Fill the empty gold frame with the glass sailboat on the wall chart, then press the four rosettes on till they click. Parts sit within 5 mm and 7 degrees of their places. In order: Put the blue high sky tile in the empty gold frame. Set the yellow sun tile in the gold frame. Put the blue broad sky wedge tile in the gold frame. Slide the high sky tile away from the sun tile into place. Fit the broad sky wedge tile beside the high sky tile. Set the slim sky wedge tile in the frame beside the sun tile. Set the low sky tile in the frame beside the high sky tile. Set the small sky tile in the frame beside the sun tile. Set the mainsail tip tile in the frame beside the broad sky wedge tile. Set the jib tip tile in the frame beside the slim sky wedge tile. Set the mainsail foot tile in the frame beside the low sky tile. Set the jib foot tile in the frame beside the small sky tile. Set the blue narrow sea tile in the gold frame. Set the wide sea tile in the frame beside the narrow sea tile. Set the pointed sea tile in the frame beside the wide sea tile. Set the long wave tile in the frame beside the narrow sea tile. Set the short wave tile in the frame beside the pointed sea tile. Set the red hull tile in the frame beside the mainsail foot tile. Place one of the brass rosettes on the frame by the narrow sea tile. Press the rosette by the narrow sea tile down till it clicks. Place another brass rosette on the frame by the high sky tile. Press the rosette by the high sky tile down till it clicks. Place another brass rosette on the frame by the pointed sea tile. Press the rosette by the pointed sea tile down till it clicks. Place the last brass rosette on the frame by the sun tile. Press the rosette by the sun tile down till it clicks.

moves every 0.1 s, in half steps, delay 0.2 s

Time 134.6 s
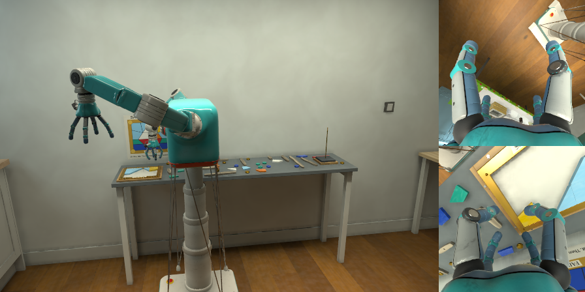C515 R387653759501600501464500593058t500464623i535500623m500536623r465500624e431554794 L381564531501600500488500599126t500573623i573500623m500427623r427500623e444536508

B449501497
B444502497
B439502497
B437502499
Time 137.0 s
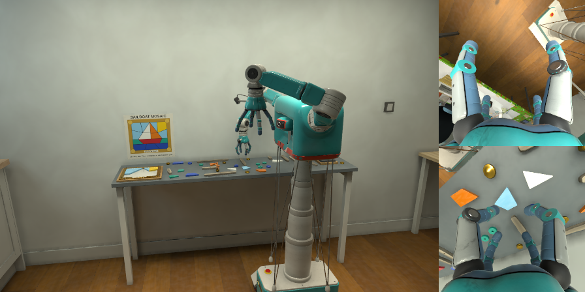C515 R539653777501600501464500593058t500464623i535500623m500536623r465500624e580554812 L534563549501600500488500599126t500573623i573500623m500427623r427500623e594536526

B487500503
hold
hold
hold
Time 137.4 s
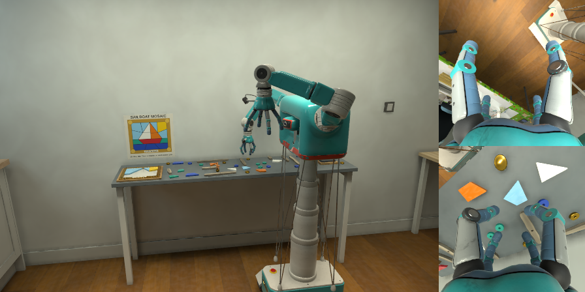C515 R546653778501600501463500593058t500464623i535500623m500536623r465500624e589554813 L541563550501600500487500599126t500573623i573500623m500427623r427500623e603536527

hold
hold
hold
hold
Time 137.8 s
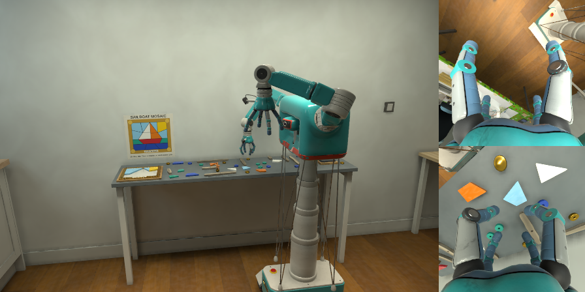C515 R545653777501600501463500593058t500464623i535500623m500536623r465500624e588554813 L541563550501600500487500599126t500573623i573500623m500427623r427500623e604536527

hold
hold
hold
R491522499t500502500i498500500m500498500r502500500
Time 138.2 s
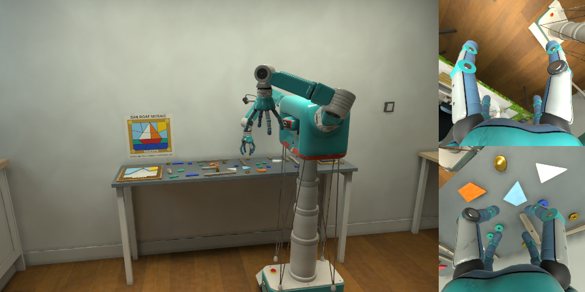C515 R545653777501600501463500593058t500464623i535500623m500536623r465500624e588554813 L541563550501600500487500599126t500573623i573500623m500427623r427500623e604536527

R480546498500498500500t500504499i495500499m500495499r506500499
R475558497500496500500t500502500i498500500m500498500r501500500
R477554498
R487532498
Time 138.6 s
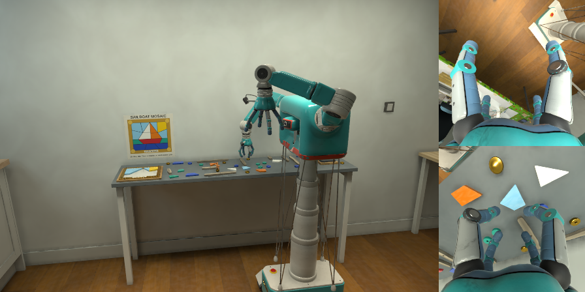C515 R542660777501600501462500593053t500467623i533500623m500533623r468500623e586560813 L541563550501600500487500599126t500573623i573500623m500427623r427500623e604536527

Rr499500500
hold
hold
hold
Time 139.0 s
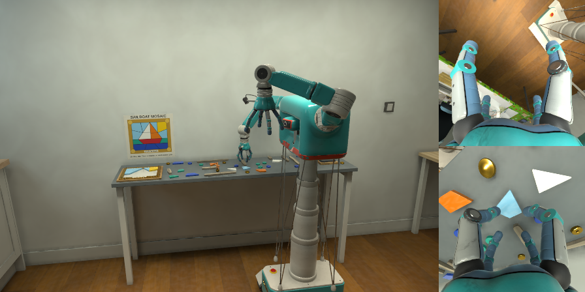C515 R540666777501600501462500592054t500466623i533500623m500534623r466500623e583568813 L541563550501600500487500599126t500573623i573500623m500427623r427500623e604536527

R505506496500504500500
R509514491500508500500
R509530491
R505542496
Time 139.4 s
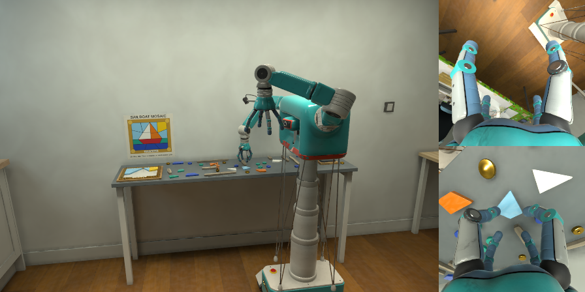C515 R540667776501600501464500593054t500466623i533500623m500534623r466500623e583569813 L541563550501600500487500599126t500573623i573500623m500427623r427500623e604536527

R503548500500502500500
R502546501
R503536500
R503520500
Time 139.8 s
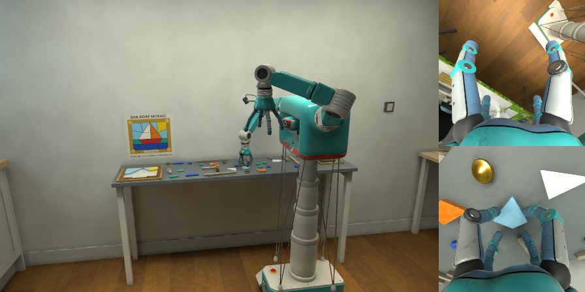C515 R541676776501600501466500594054t500466623i533500623m500534623r466500623e582575812 L541563550501600500487500599126t500573623i573500623m500427623r427500623e604536527

R500508500
hold
hold
Ri501500501
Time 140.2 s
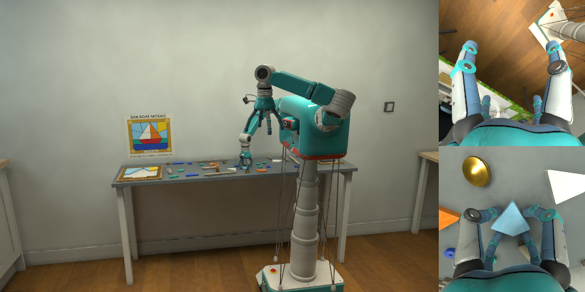C515 R541680775501600501466500594054t500466623i533500623m500534623r466500623e582579811 L541563550501600500487500599126t500573623i573500623m500427623r427500623e604536527

Ri502500501
hold
hold
Rt500505500i496500501m500495500r506500500
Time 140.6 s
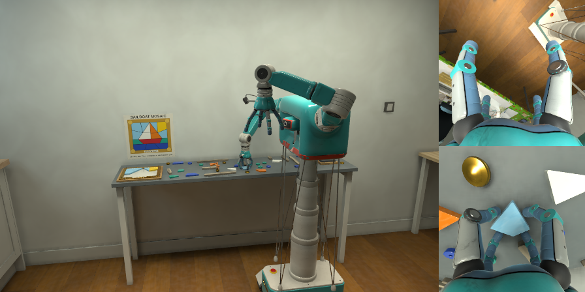C515 R541680775501600501466500594054t500466623i532500623m500533623r466500623e582579811 L541563550501600500487500599126t500573623i573500623m500427623r427500623e604536527

Ri496500500
Rt500505500i495500500m500495500
Rt500501500i495500500m500499500r501500500
Ri495500500
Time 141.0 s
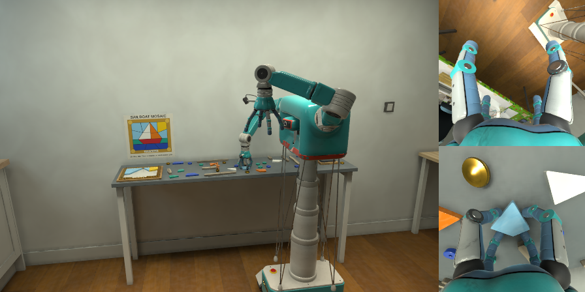C515 R541680775500600501466500594048t500470623i531500623m500531623r470500624e582579811 L541563550501600500487500599126t500573623i573500623m500427623r427500623e604536527

Rt500503499i497500499m500496499r505500499
Rt500508497i492500497m500490497r511500496
Rt500512496i487500495m500484495r517500494
R503498502t500512496i485500495m500484495r517500494
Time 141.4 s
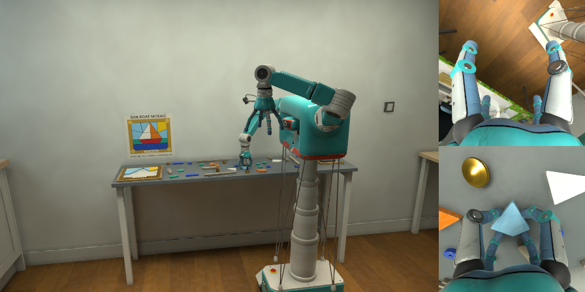C515 R541680775501600501466500594047t500470623i528500623m500530623r471500623e582579811 L541563550501600500487500599126t500573623i573500623m500427623r427500623e604536527

R502494501
R502480501t500512496
R498458499r515500495
R497418498500496500500
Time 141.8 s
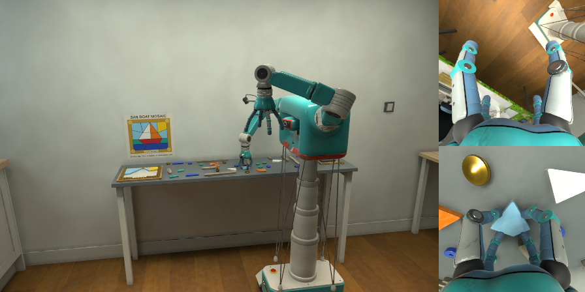C515 R541680776501600501466500594045t500471623i528500623m500529623r472500623e582579811 L541563550501600500487500599126t500573623i573500623m500427623r427500623e604536527

R494368498500488500500
R487370498500468500500
R476422495498442499500
R467472494498418499500
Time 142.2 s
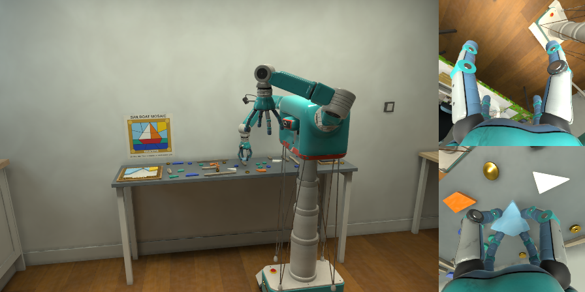C515 R539657775500600501455499589045t500471623i528500623m500529623r472500623e585562813 L541563550501600500487500599126t500573623i573500623m500427623r427500623e604536527

R462492495498404499500
R462498495498398499500
R460498494498396499500
R460498494498396499500e470514491
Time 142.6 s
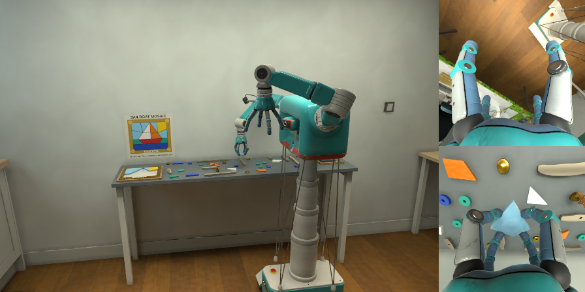C515 R532653774501600501409501542045t500471623i528500623m500529623r472500623e581564812 L541563550501600500487500599126t500573623i573500623m500427623r427500623e604536527

R460498494498396499500
R459498495500394500500
R462500495500396500500
R460498494498396499500
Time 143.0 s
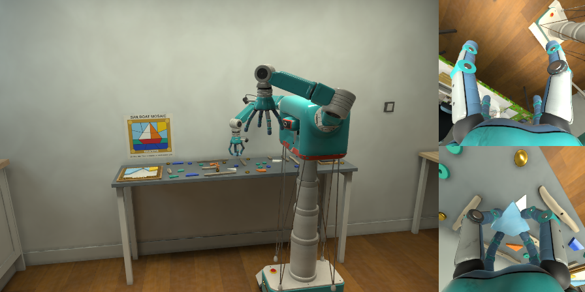C515 R523653773501600501405501467045t500471623i528500623m500529623r472500623e575567810 L541563550501600500487500599126t500573623i573500623m500427623r427500623e604536527

R460498494498398499500
R460498494498396499500
R461498492497394500500
R463496493499396502500
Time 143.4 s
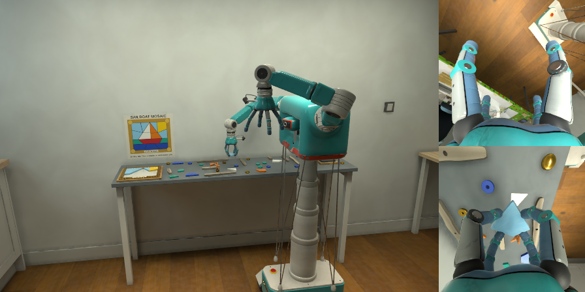C515 R514654771501600501455501411045t500471623i528500623m500529623r472500623e569571807 L541563550501600500487500599126t500573623i573500623m500427623r427500623e604536527

R462496495500400500500
R469498495500418500500
R478498496500442500500
R490498497500466500500i486499495r515499495
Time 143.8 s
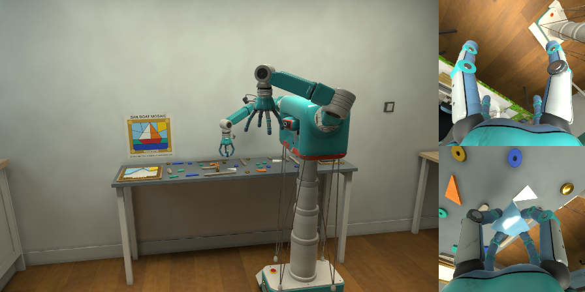C515 R506654770501600501523501403045t500471623i528500623m500529623r472500623e564574804 L541563550501600500487500599126t500573623i573500623m500427623r427500623e604536527

Ri486499495m500485495r515499495
Ri486499495r515499495
Ri486499495r515499495
R502496501500500500500i486499495r515499495
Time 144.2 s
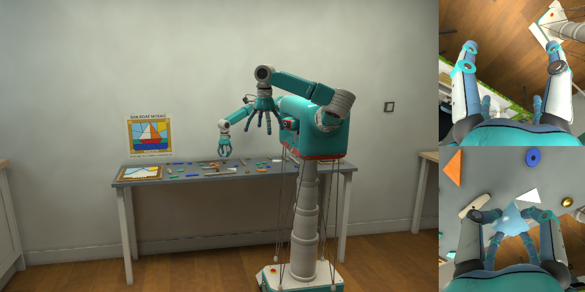C515 R505654770501600501538501407045t500471623i528500623m500529623r472500623e563575803 L541563550501600500487500599126t500573623i573500623m500427623r427500623e604536527

Ri486498495r515498495
Ri486498495r515498495
Ri486498495r515498495 B502500500
Ri486498495r515498495 B507500500
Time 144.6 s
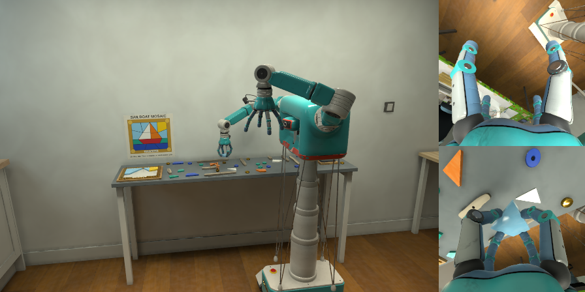C515 R505654770501600501538500407045t500471623i528500623m500529623r472500623e563575803 L541563550501600500487500599126t500573623i573500623m500427623r427500623e604536527

Ri486498495r515498495 B515500500
Ri486498495r515498495 B523500500
R496500499i486498495r515498495 B530500499
Ri486498495r515498495 B537500498
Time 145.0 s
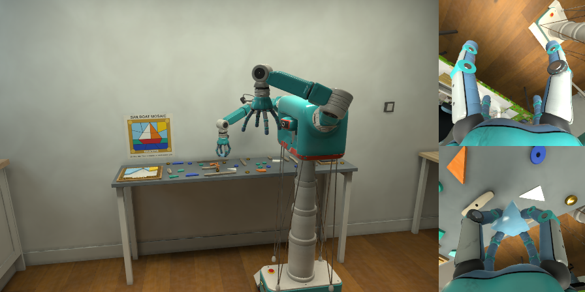C515 R500653769501600501538501407045t500471623i528500623m500529623r472500623e560575802 L537563549501600500487500599126t500573623i573500623m500427623r427500623e600536527

Ri486498495r515498495 B544500497
Ri486498495r515498495 B551500496
Ri486498495r515498495 B557499496
Ri486498495r515498495 B562499495
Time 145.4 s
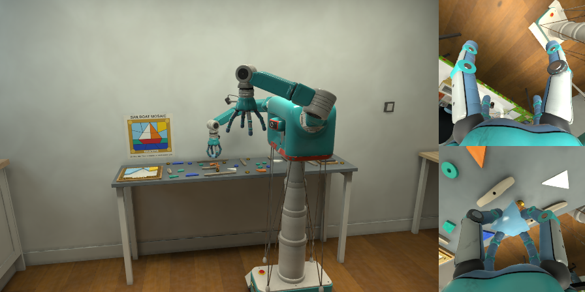C515 R480653766501600501538501408045t500471623i528500623m500529623r472500623e538575799 L518563546501600500487500599126t500573623i573500623m500427623r427500623e580536524

Ri486498495r515498495 B566499495
Ri486498495r515498495 B569499495
Ri485498495r515498495 B571498495
Ri485498495r515498495 B571498495
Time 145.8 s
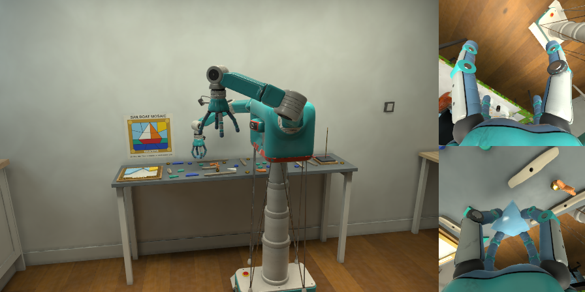C515 R456653764501600501538501407045t500471623i528500623m500529623r472500623e518575797 L493563543501600500487500599126t500573623i573500623m500427623r427500623e559536521

Ri486498495r515498495 B572498498
Ri486498495r515498495 B571498500
Ri486498495r515497495 B569498501
Ri486497495r515497495 B568498502
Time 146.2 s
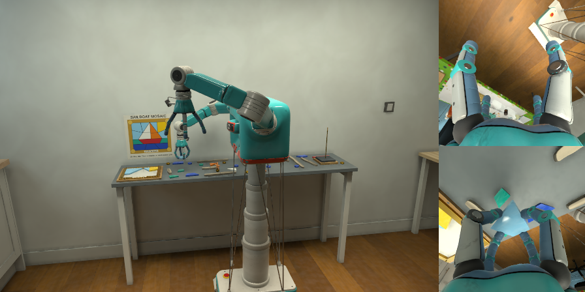C515 R427654762501600501536500407045t500471623i528500623m500529623r472500623e490575794 L460563541501600500489500599126t500573623i573500623m500427623r427500623e526536518

Ri485497495r515497495 B564498502
Ri485497495r515497495 B559498503
Ri485497495r515497495 B553499504
Ri485497495r515497495 B548499504
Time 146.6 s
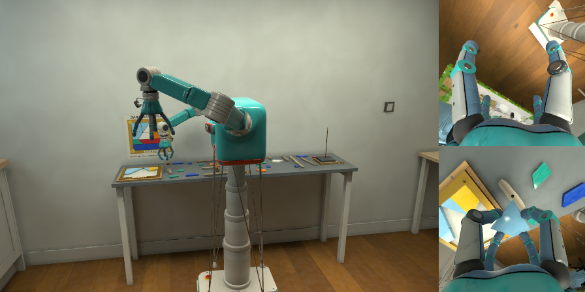C515 R397654759501600501535500406045t500471623i528500623m500529623r472500623e457575790 L427564538501600500490500599126t500573623i573500623m500427623r427500623e490536514

Ri485497495r515497495 B542499504
Ri485497495r515497495 B534499504
Ri485497495r515497495 B526499504
Ri485497494r515497495 B518499505
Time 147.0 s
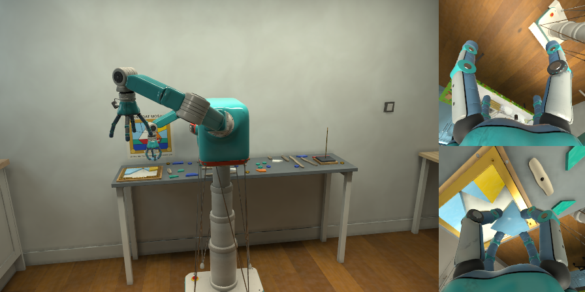C515 R379654758501600501535500406045t500471623i528500623m500529623r472500623e439575789 L408564537501600500490500600126t500573623i573500623m500427623r427500623e471536512

Ri485497494r515497495 B510499506
Ri485497494r515497495
Ri486497495r515497495
Ri486497495m500486495r515497495
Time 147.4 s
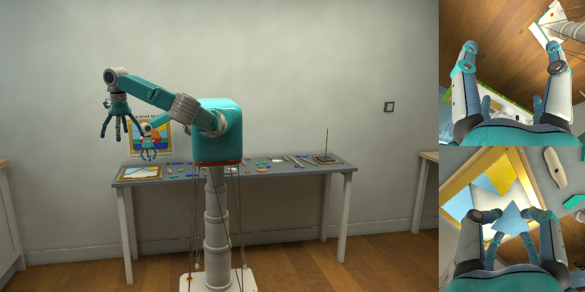C515 R373654756501600501536500407045t500471623i528500623m500529623r472500623e433575788 L405564535501600500489500599126t500573623i573500623m500427623r427500623e467536511

Ri486497495r515497495
Ri486497495r515497495
Ri486497495r515497495
Ri486497495r515497495
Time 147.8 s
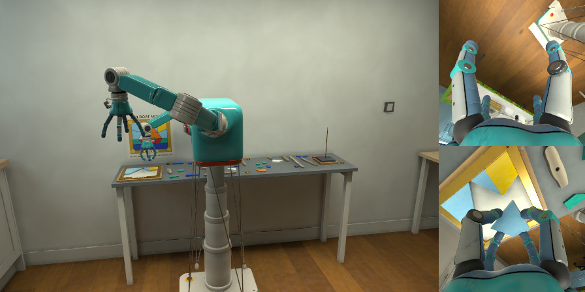C515 R373654756501600501536500407045t500471623i528500623m500529623r472500623e433575788 L405563535501600500489500599126t500573623i573500623m500427623r427500623e468536512

Ri486497495r515497495
Ri486497495r515497495
Ri486497495r515497495
R501508498i485497495r515497495
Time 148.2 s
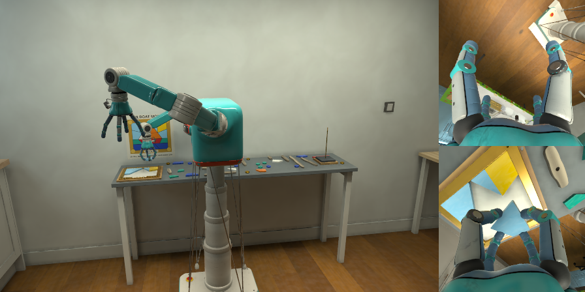C515 R373654756501600501536501407045t500471623i528500623m500529623r472500623e433575788 L406563535501600500489500599126t500573623i573500623m500427623r427500623e468536512

R503530495i485497494r515497495
R506550492500498500500i485497494r515497495
R507556493i485497494r515497495
R505544493i486497494r515497495
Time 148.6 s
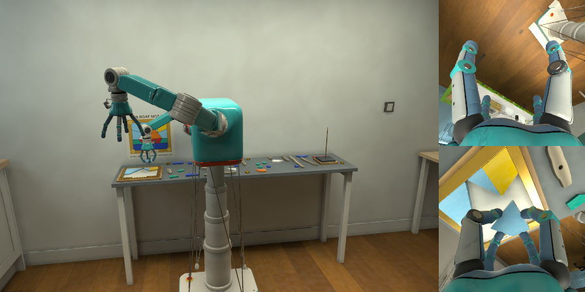C515 R374660755501600501536500407045t500471623i528500623m500529623r472500623e432578787 L406563535501600500489500599126t500573623i573500623m500427623r427500623e468536512

R502520497i486497494r515497495
Ri486497495r515497495
Ri486497495r515497495
Ri486497495r515497495
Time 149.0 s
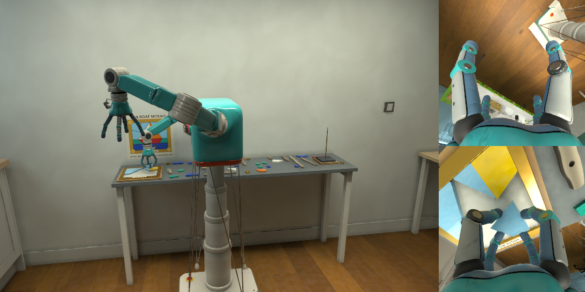C515 R374666754501600501537500407045t500471623i528500622m500529623r472500623e431582785 L405563535501600500489500599126t500573623i573500623m500427623r427500623e468536512

Ri485497495r515497495
Ri486497495r515497495
Ri486497495r515497495
Ri485497495r515497495
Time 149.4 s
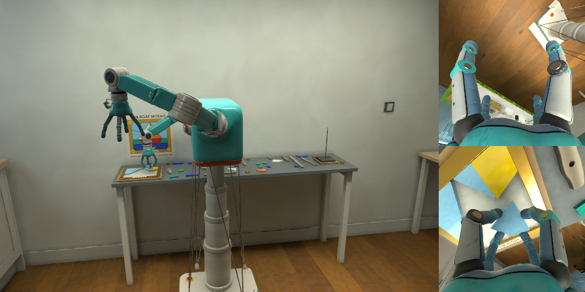C515 R374666754501600501537500407045t500471623i528500622m500529623r472500623e431582785 L405563535501600500489500599126t500573623i573500623m500427623r427500623e468536512

R504502501i485497495r515497495
R510512500i485497495r515496495
R510526500i485497495r515496495
R507544500i485497495r515496495
R504548501i485496495r515496495
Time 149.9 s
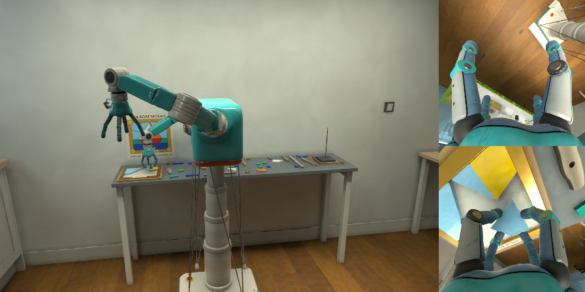C515 R375667754501600501537501407045t500471623i528500622m500529623r472500623e432582785 L405563535501600500489500599126t500573623i573500623m500427623r427500623e468536512

R503538500i485496495r515496495
R500520500i485496495r515496495
Ri485496495r515496495
R502500501i485496495m500487496r515496495
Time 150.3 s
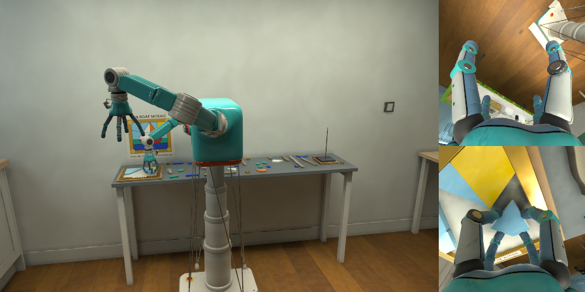C515 R376677754501600501537500407045t500471623i528500623m500529623r472500623e431588783 L405563535501600500489500599126t500573623i573500623m500427623r427500623e468536512

Ri485496494r514496495
Ri485496495r514496496
Ri485496495r514496496
Ri485496495r514496496
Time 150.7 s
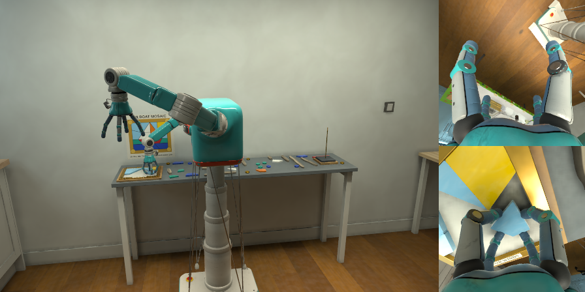C515 R375678754501600501537500407045t500471623i528500623m500529623r472500623e431589783 L406563535501600500489500599126t500573623i573500623m500427623r427500623e468536512

Ri485496495r514496496
Ri485496494r515496495
Rt500507498i492498497m500492498r508498498
Rt500501500i499500500m500499500r501500500
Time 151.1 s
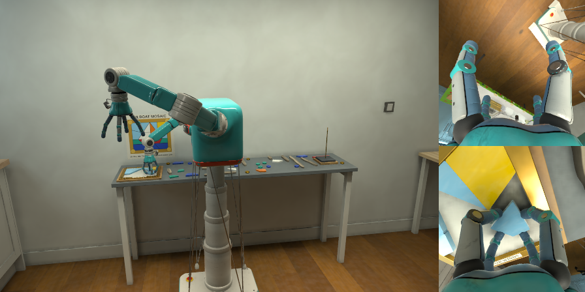C515 R376678754501600501537501407045t500471623i528500623m500529623r472500623e431589783 L406563535501600500489500599126t500573623i573500623m500427623r427500623e468536512

Rt500499500i501500500m500501500r499500500
Rt500497500i502500500m500502500r497500500
Ri502500500m500503500r497500500
Rm500502500
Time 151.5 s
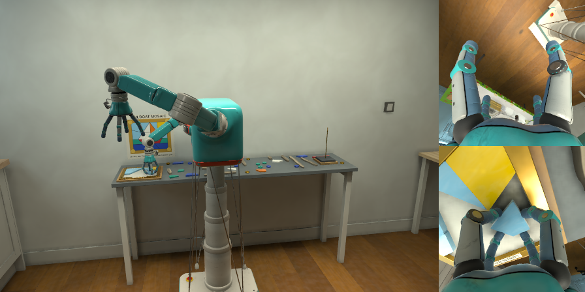C515 R376678754501600501537501407047t500469623i529500623m500530623r471500623e431589783 L406563535501600500489500599126t500573623i573500623m500427623r427500623e468536512

Rm500502500
Rm500502500r497500501
R501498498503500500500
R500496497507500497500m500502500
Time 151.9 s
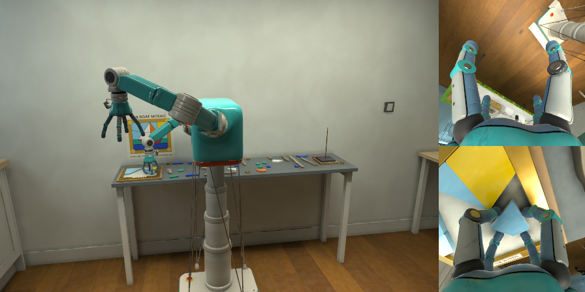C515 R376678755501600501537501407051t500467623i531500623m500532623r469500623e431589783 L406563535501600500489500599126t500573623i573500623m500427623r427500623e468536512

R500494497513500495500m500501500
R498492496523500489500m500499500r497500500
R500490497527500487500m500499500
R502490504524500490500
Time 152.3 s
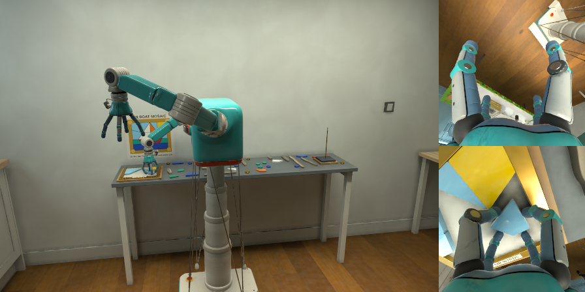C515 R376677754504600508537506407053t500467623i531500623m500533623r468500623e428589780 L406563535501600500489500599126t500573623i573500623m500427623r427500623e468536512

R506492512516500494500i501500500
R512496518i502500500r501500500
R515498523503500500500r501500500
R516498526
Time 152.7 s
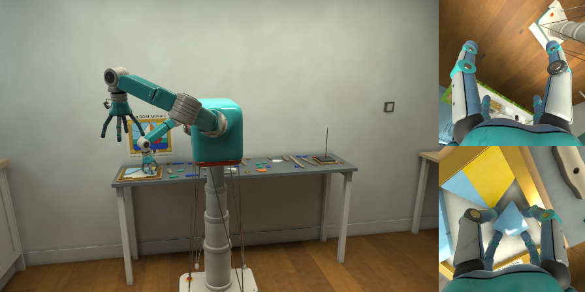C515 R376676756510597523537517409052t500467623i531500623m500533623r466500623e425589778 L405563535501600500489500599126t500573623i573500623m500427623r427500623e468536512

R514496522
R510496514
R506496509
hold
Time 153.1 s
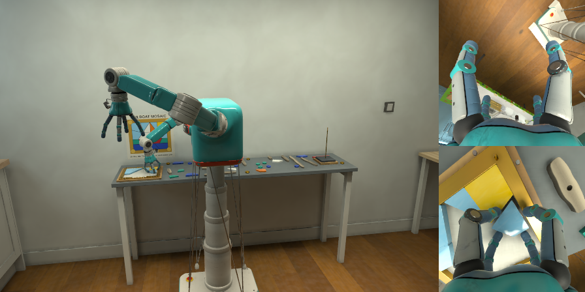C515 R379676760510597524537518409052t500467623i533500623m500533623r467500623e427588780 L405563535501600500489500599126t500573623i573500623m500427623r427500623e468536512

R502498501
hold
hold
hold
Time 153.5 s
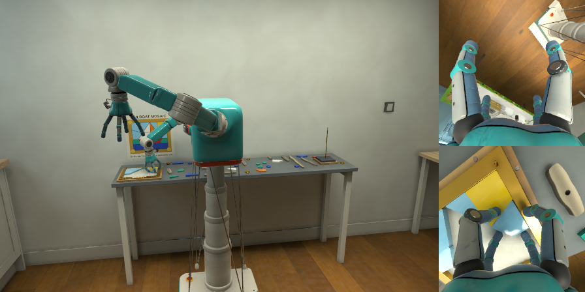C515 R379676761510597523537518409052t500467623i533500623m500533623r467500623e428588781 L405563535501600500489500599126t500573623i573500623m500427623r427500623e468536512

hold
R502498501
R502498501500502500500
hold
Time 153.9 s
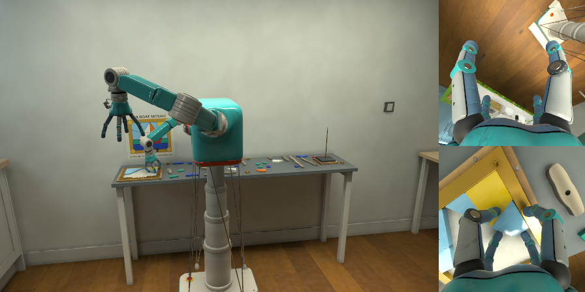C515 R379676761510597523537518409052t500467623i533500623m500533623r467500623e428588781 L405563535501600500489500599126t500573623i573500623m500427623r427500623e468536512

R502498501
hold
hold
hold
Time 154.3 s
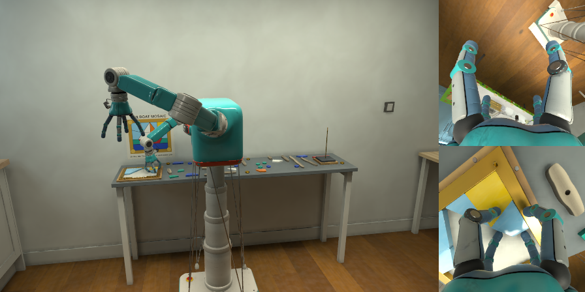C515 R380676762511597523537518409052t500467623i533500623m500533623r467500623e428588781 L405563535501600500489500599126t500573623i573500623m500427623r427500623e468536512

hold
R501466498t500499500m500501500
R503430495
R522396494495504504500
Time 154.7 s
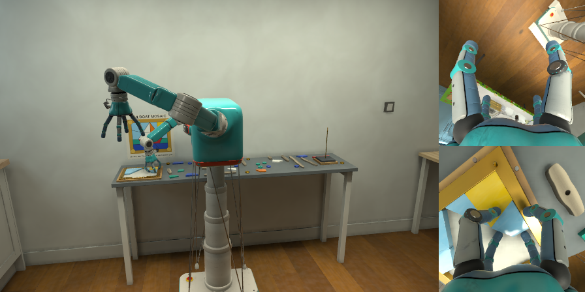C515 R380676762511597523537518409052t500467623i533500623m500533623r467500623e428588781 L405563535501600500489500599126t500573623i573500623m500427623r427500623e468536512

R549384493491508506500e547414548
R583420493487514508500
R606468492480518510500i501500500
R615494491479518509500
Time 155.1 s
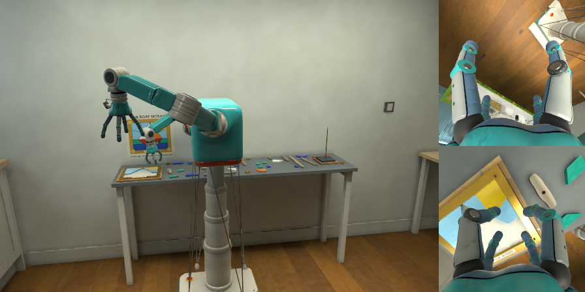C515 R386654760508598519532515407054t500466623i533500623m500534623r467500623e437571791 L405563535501600500489500599126t500573623i573500623m500427623r427500623e468536512

R607496491479516509500
R581496494485512507500
R552496496490508503500
R524498497494504501500
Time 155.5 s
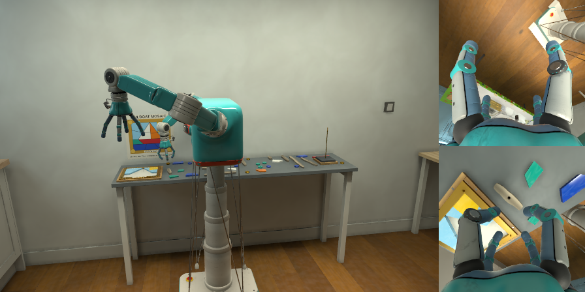C515 R407653758503600506521505402054t500466623i534500623m500534623r467500623e451561796 L405563536501600500489500599126t500573623i573500623m500427623r427500623e468536512

hold
hold
hold
hold
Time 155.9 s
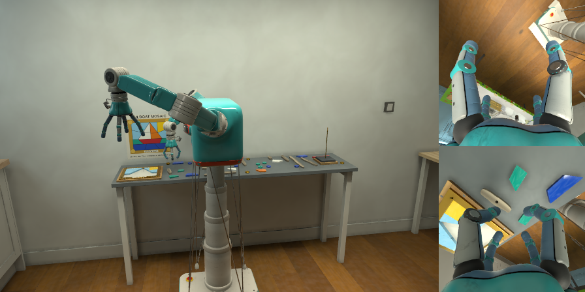C515 R414653757501600501517501401054t500466623i534500623m500534623r467500623e455556797 L405563535501600500489500599126t500573623i573500623m500427623r427500623e468536512

hold
B495500501
B487500501
B478500500
